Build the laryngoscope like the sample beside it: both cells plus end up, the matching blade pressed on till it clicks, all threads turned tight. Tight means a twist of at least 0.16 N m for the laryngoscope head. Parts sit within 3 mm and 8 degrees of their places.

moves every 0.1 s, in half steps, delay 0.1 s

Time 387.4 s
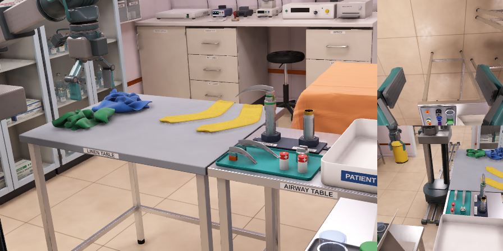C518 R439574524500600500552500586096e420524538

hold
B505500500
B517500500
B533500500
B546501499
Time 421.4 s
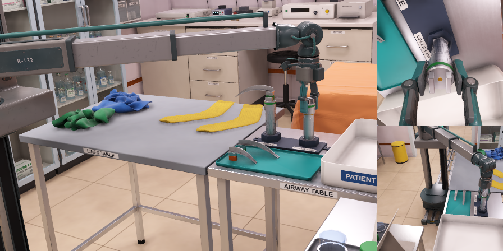C518 R582623630500600500587500549037e557566629

R500500500500638500500
R500500500500638500500
R500500500500638500500
R500500500500636500500
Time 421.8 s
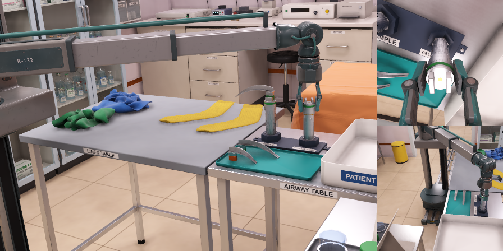C518 R582623630500600500595500470037e557566629

R500500500500632500500
R500500500500612500500
R500500500500584500517
R500500500500550500500
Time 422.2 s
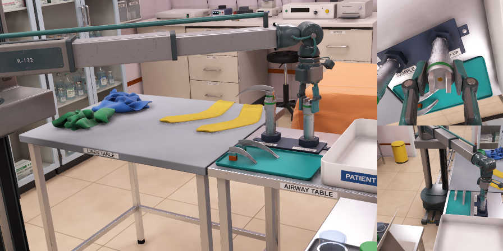C518 R582623630500600500550500413037e557566629

R500500500500524500500
R500500500500510500500
hold
R500500500500502500500
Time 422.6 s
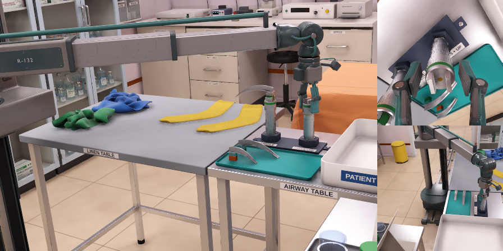C518 R582623630500600500535500406054e557566629

R500500500500498500500
R500500500500472500500
R500500500500440500500
R500500500500404500500
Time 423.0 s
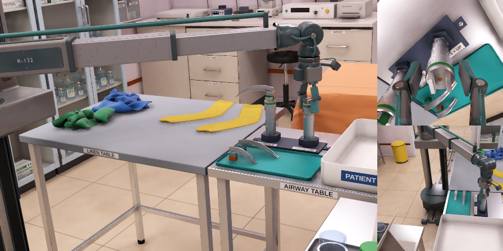C518 R582623630500600500542500409054e557566629

R500500500500382500500
R500500500500368500500
R500500500500364500500
R500500500500362500500
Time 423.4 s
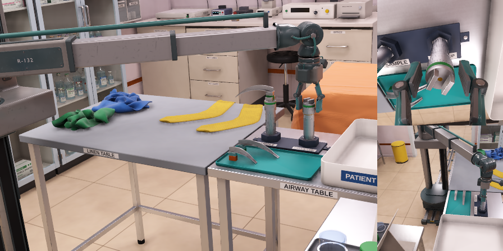C518 R582623630500600500591500458054e557566629

R500500500500362500500
R500500500500362500500
R500500500500362500500
R500500500500362500500
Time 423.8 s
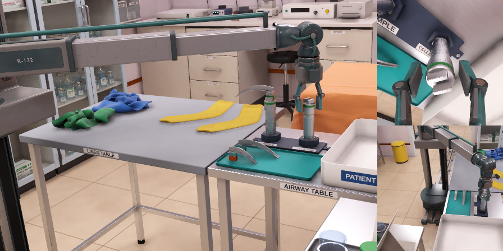C518 R582623630500600500593500538054e557566629

R500500500500362500500
R500502500500362500500
R500502500500362500500
R500500500500362500500
